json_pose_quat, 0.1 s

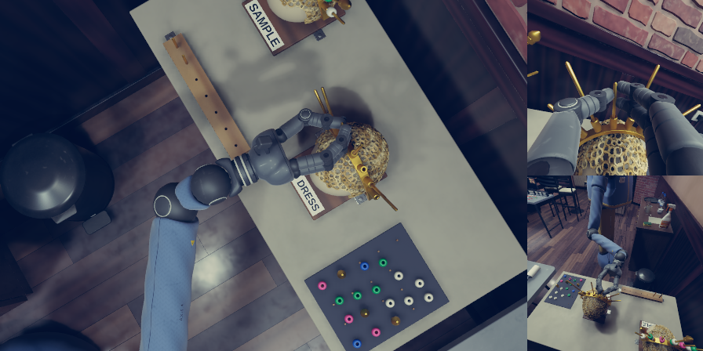R 775 -889 281, 37 -93 3, -89 -35 28, 1, tips 0 -13 177, 15 11 178, -15 11 178. Base. Camera 574 -757 1520, 9 1 -100, -2 -100 -1
{"arm": {"position": [0.775, -0.889, 0.281], "rotation": [0.481, 0.628, -0.304, 0.531], "gripper": 0.001, "thumb": [0.000, -0.013, 0.177], "index": [0.015, 0.011, 0.178], "middle": [-0.015, 0.011, 0.178]}, "base": [0.000, 0.000, 0.000]}

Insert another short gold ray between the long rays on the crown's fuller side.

{"arm": {"position": [0.774, -0.889, 0.277], "rotation": [0.481, 0.628, -0.304, 0.530], "gripper": 0.000, "thumb": [0.000, -0.004, 0.173], "index": [0.015, 0.004, 0.176], "middle": [-0.015, 0.003, 0.175]}}
